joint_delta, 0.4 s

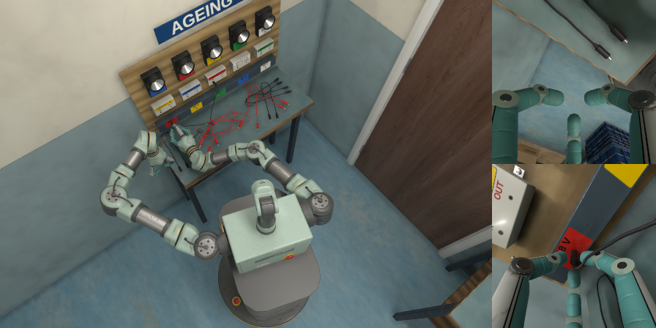R joints 79 -16 -111 59 8 -72 -47, 695 229 908, 95 30 -1, -1 -1 -100, 20, tips 0 -18 146, 15 9 146, -15 9 147. L joints 112 51 -115 93 -107 97 -91, 519 339 891, 0 0 -100, -17 -98 0, 30, tips 0 23 133, 20 -11 133, -20 -11 132. Torso joints 262. Base. Camera -287 135 2298, 44 -11 -89, -31 -95 -3

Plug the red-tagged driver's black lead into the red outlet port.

R484590540734524340504502t500499500i501500500m499501500 L499496502502500500506501t500500500i500500499m500500500
